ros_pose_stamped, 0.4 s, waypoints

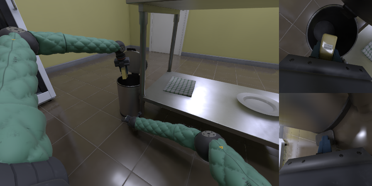R 738 548 30, 47 66 -59, 34 -75 -57, 0. L 836 642 422, 23 2 -97, 53 -84 11, 32. Camera 132 53 797, 72 45 -53, 54 -84 0
right_pose: {position: {x: 0.7384, y: 0.5477, z: 0.0296}, orientation: {x: -0.889, y: -0.075, z: -0.292, w: 0.345}}
right_gripper: {position: 0.0000}
left_pose: {position: {x: 0.8360, y: 0.6418, z: 0.4221}, orientation: {x: 0.952, y: 0.282, z: 0.114, w: 0.025}}
left_gripper: {position: 0.0322}

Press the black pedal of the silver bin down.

right_pose: {position: {x: 0.7376, y: 0.5478, z: 0.0223}, orientation: {x: -0.893, y: -0.072, z: -0.287, w: 0.340}}
left_pose: {position: {x: 0.8621, y: 0.6253, z: 0.3657}, orientation: {x: 0.946, y: 0.306, z: 0.106, w: 0.021}}
left_gripper: {position: 0.0013}
